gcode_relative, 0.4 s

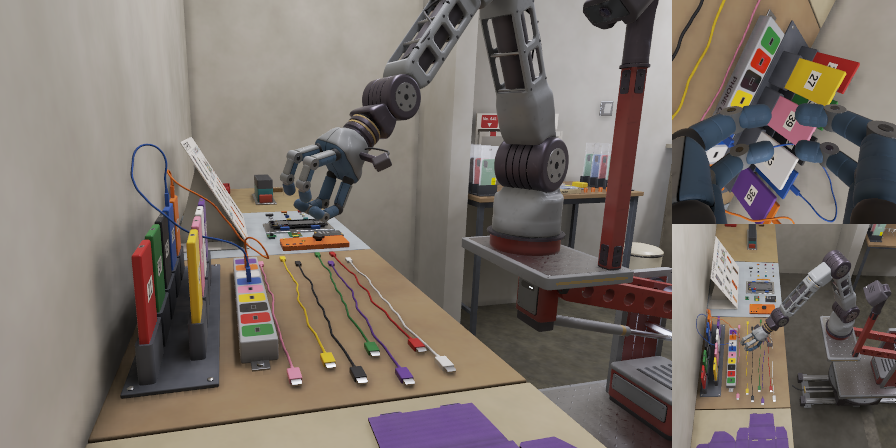R 896 258 184, 69 30 -66, 48 48 73, 18, tips 18 -17 131, 18 17 130, -18 17 130, -18 -17 130. Base. Camera 1008 977 310, -23 -95 -21, -97 23 0

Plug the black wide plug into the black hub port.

G91 G1 X-15.3 Y42.7 Z-18.8 A-21.5 B6.3 C25.7 S18.9
